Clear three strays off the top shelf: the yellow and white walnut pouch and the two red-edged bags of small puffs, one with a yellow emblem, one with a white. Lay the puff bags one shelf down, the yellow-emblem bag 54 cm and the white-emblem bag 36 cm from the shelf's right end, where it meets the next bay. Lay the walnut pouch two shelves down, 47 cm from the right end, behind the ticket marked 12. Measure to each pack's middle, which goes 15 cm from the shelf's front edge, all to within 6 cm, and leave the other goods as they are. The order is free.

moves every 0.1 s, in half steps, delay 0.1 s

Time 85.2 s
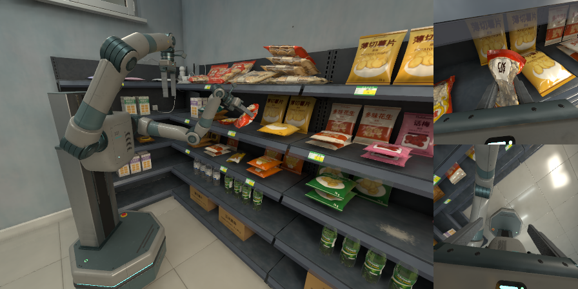C518 R438516511500600500493500400128e412476436 L558547551574556537547495412041e466579549

L530548619503476510500
L529552595501482508500
L523550566501488506500
L518546544499492506500
L511530523
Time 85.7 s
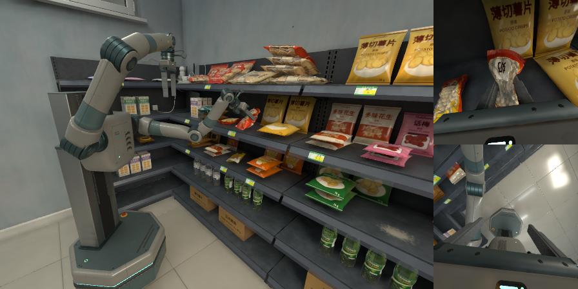C518 R438516511500600500493500400128e412476436 L564558570566560546558499418041e466580557

hold
hold
hold
hold
L498498500502500498540
L498498500502500498540
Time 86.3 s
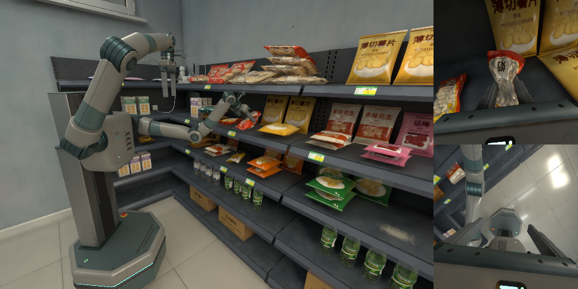C518 R438516511500600500493500400128e412476436 L564560571564561546558500419042e466581558

L496498501502500500540
L496496499500500500535
hold
L498496498
hold
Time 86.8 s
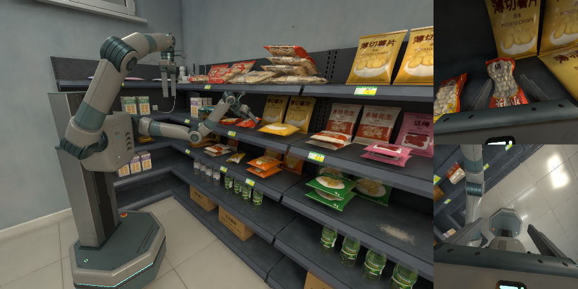C518 R438516511500600500493500400128e412476436 L564560571565560546559500419086e466581558

hold
L497488496502502498500
L495472491507502493500
L485456476510504487500
L470444458512506484500
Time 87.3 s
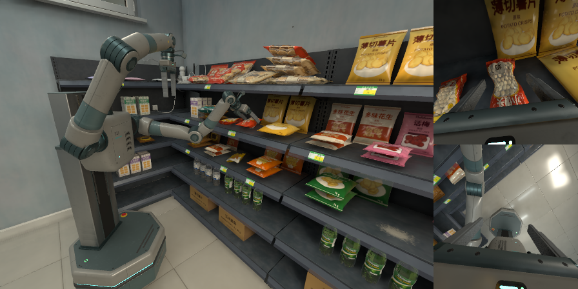C518 R438516511500600500493500400128e412476436 L564558570566558547558500418116e466581557

L457446431510510483500
L445454406508516485500
L441468387508522487500
L441480375506526487500
L442494367505528489500e486540453
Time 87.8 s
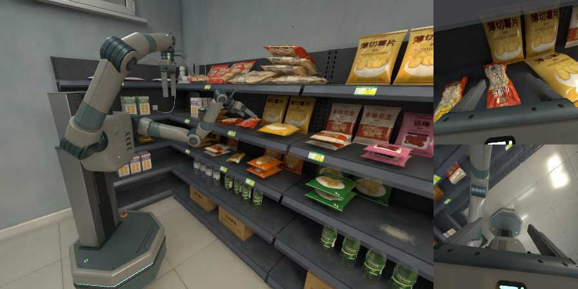C518 R438516511500600500493500400128e412476436 L555549554577547543549500413116e464588551

L446502364505528491500
L447508362505530493500
L452512363503530494500
L455512371503530494500
L463512386501526494500
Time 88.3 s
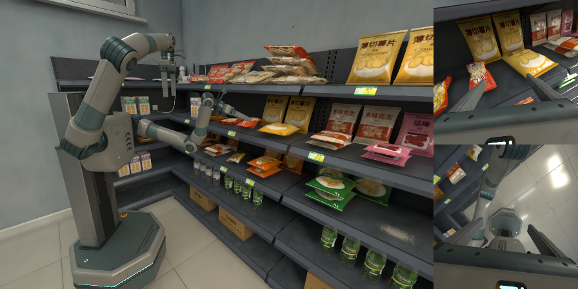C518 R438516511500600500493500400128e412476436 L545550527587541528531500405116e461596540

L471508415501520496500
L483506450
hold
hold
L498498498500502500500
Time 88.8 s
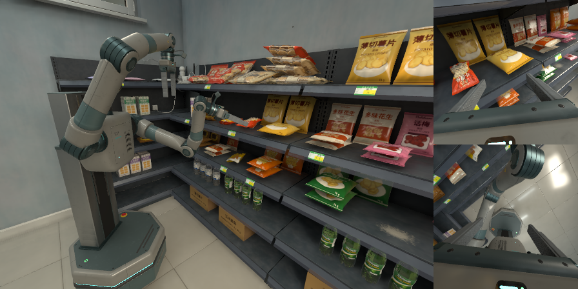C518 R438516511500600500493500400128e412476436 L541552513590539519520501402116e459598536

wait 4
L496498501
L496498503
hold
hold
hold
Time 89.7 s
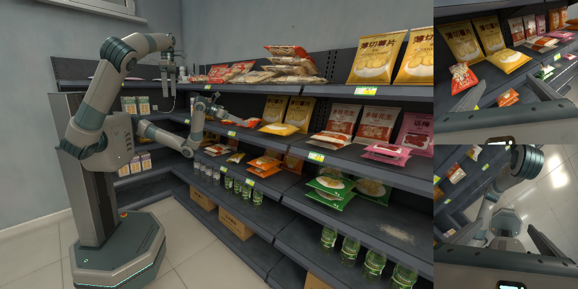C518 R438516511500600500493500400128e412476436 L541552513590539518520501402116e459599536

hold
hold
hold
hold
hold
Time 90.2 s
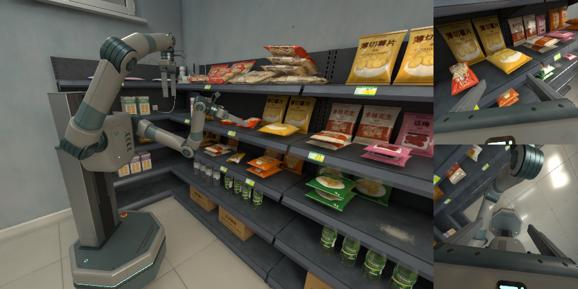C518 R438516511500600500493500400128e412476436 L541552513590539518520501402116e459599536

hold
hold
hold
hold
hold
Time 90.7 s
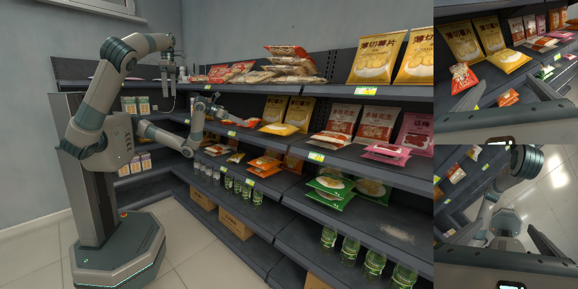C518 R438516511500600500493500400128e412476436 L541552513590539518520501402116e459599536

done
